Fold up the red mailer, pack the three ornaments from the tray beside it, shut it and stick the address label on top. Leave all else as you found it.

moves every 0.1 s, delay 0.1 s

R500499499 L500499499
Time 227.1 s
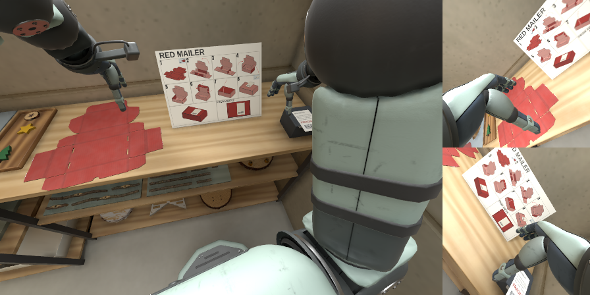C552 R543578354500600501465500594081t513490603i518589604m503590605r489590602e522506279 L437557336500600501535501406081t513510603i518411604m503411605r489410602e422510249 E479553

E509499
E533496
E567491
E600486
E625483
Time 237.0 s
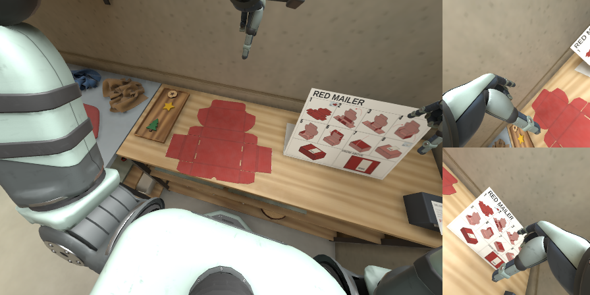C561 R609576301500600500531500595061t513489603i513589604m505537563r492534555e546504255 L515555353501600500469501405061t513511603i513411604m505463564r492467559e449507295 E517562

R493504501500498500500 L496505500t500497501i500503501
R483512504500494500500 L491514501500501500500t500493501i500507501
R471520507500491500500 L485523503499501500500t500491499i500510497
R462525510500488500500 L481528505499501500500t500490494i500511492
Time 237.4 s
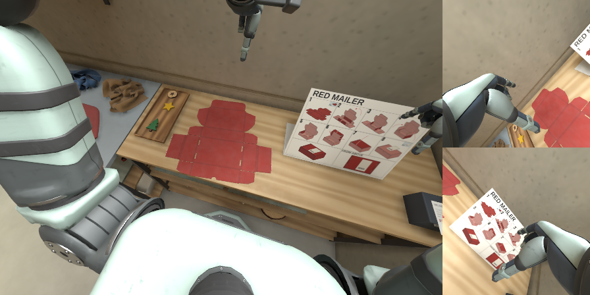C561 R606578302500600500528500596061t513489603i513589604m505537563r492534555e544504256 L513558353500600501469501405057t513508604i513414605m505463563r492466555e447508296 E517562

R458528511500486500500e490506508 L480531506499502500500t500489489i500510489
R458530511500485500500e494503504 L480533505t500489488i500509490
R459530510500486500500e500500500 L480534505499502501500t500495493i500504494
R460529510500486500500e506497497 L480534504t500496496i500503497
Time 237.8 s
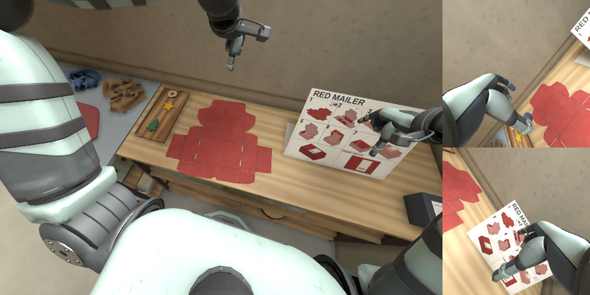C561 R590590307500600500509500600061t513489603i513589604m505537563r492534555e541506258 L506571356500600499467499406035t513494595i513429595m505463563r492466555e439512301 E518562

R460529510500486500500e512497497 L480534505499502500500t500495499i500504499m500500499
R459529510500486500500e514500502 L480534505t500500499i500500499m500501500
R459529511500486500500e514503508 L480534505499501500500t500498500i500503499
R459529511500486500500e512507514 L480535505499502501500t500501499i500498500
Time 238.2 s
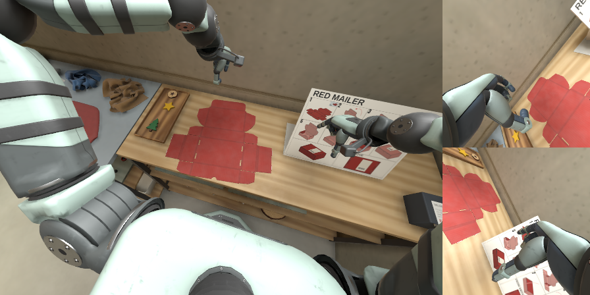C561 R573603312500600500488500599061t513489603i513589604m505537563r492534555e544505258 L498585359500600498465498407028t513489592i513433592m505463562r492466555e431518306 E517562

R460529511500486500500e512510517 L480535506499502501500i500499500
R460530510500486500500e513513519 L481534505499502500500m500499500
R460529510501486500500e510516522 L480533505499502500500
R459529510501485500500e508519524 L480534505
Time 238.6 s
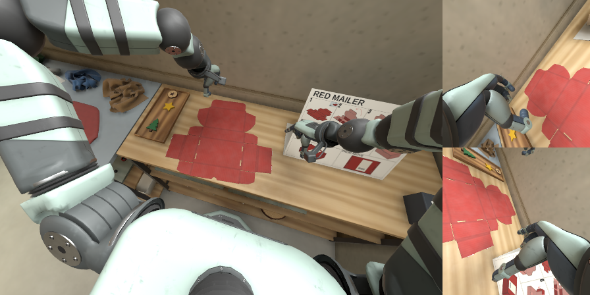C561 R556616317501600500468501595061t513489603i513589604m505537563r492534555e549509264 L489601361499600496462496408029t513489591i513432591m505464563r492466555e424526310 E518562

R459529511500485501500e505522526 L480534505499501500500
R460530511500486501500e505525527 L481534505499502500500
R460530510500486500500e504526526 L481534506499502501500
R459529510500486500500e506529525 L481535505499502501500
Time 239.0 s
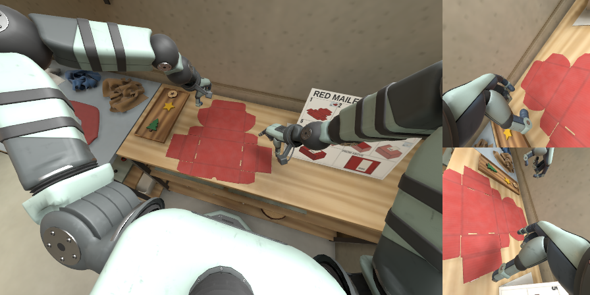C561 R538628323500600500449500586061t513489603i513589604m505537563r492534555e552517274 L481615364498600494460494409030t513490591i513432591m505463563r492466555e418534313 E517562

R460529511500486500500e501531524 L481533505
R460529511501486500500e500534524 L482531504499501500500
R462527509501487500500e501534521 L483529504499501500500
R468523508500489501500e502531517 L486526504
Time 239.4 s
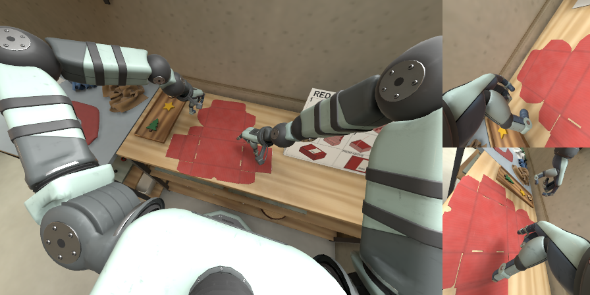C561 R521641328501600500432500574061t513489603i513589604m505537563r492534555e553530284 L473630366497600493458492410030t513490591i513432591m505463563r492466555e414543315 E517562

R479515505500492501500e500523512 L490518502500501500500
R491506501 L496507500
hold
hold
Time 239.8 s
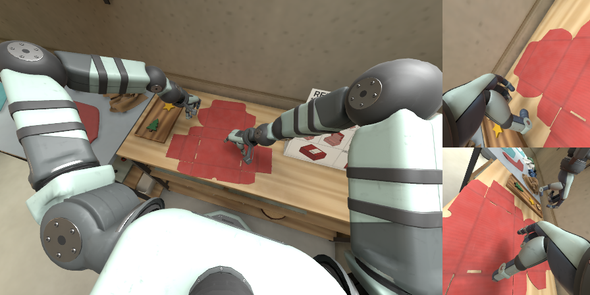C561 R512648331500600500424500565061t513489603i513589604m505537563r492534555e553539288 L468638368497600492457491410030t513490591i513432591m505463563r492466555e412548315 E517562

R501499499
hold
hold
R501499499 L501498498
